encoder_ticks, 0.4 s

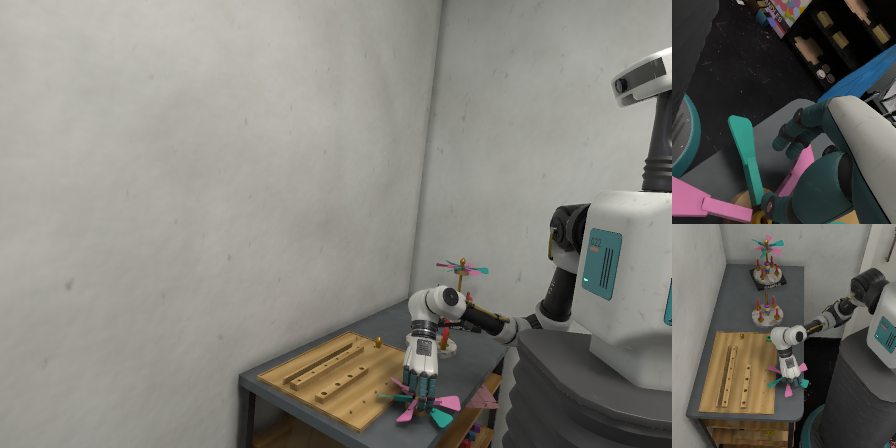R joints -11 25 126 60 -95 -58, 288 -201 48, -1 -1 -100, 13 99 -1, 39, tips 13 20 125, 24 74 125, 6 75 125, -10 40 66, -22 39 60. Torso joints 456. Base. Camera 478 676 545, 6 -99 -12, -99 -7 9
1921,2336,3486,2730,970,1383,39,13,20,125,24,74,125,6,75,125,-10,40,66,-22,39,60,456,0,0,2048

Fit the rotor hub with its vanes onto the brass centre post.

1950,2459,3451,2874,978,1310,74,14,2,125,24,91,125,6,91,125,-10,40,67,-21,38,60,457,0,0,2048
